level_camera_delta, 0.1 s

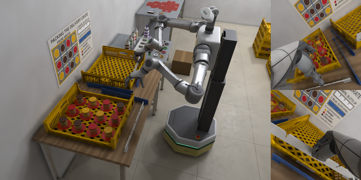R 47 1082 1748, -9 100 2, -97 -9 24, 0, tips 17 43 134, 25 56 136, 6 58 134, -11 46 60. L 21 1002 1292, 0 100 0, 99 0 -11, 104, tips 9 10 133, 25 -112 135, 6 -113 135, -11 -113 131. Base. Camera 2032, 2 63 78, 100 -2 0

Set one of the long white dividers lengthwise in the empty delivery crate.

R454505527500502500500t501516494i498490496m500495497r500499501 L500500500 B500500500
